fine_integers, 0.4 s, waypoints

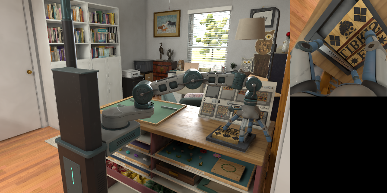R 413 -579 43, -4 1 -100, 100 -8 -4, 128, tips 0 -73 157, 105 0 152, 0 74 157, -105 0 152. Base. Camera -655 -725 500, 78 57 -26, 59 -81 -1
41261,-57932,4265,-22872,-21034,429,12807,0,-7327,15741,10490,0,15199,0,7380,15750,-10488,0,15194,0,0,0

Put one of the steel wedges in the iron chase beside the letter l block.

41638,-57879,3923,-23036,-21202,180,11324,0,-7022,15841,10898,0,14928,0,6789,15852,-10893,0,14923,6,1,-2
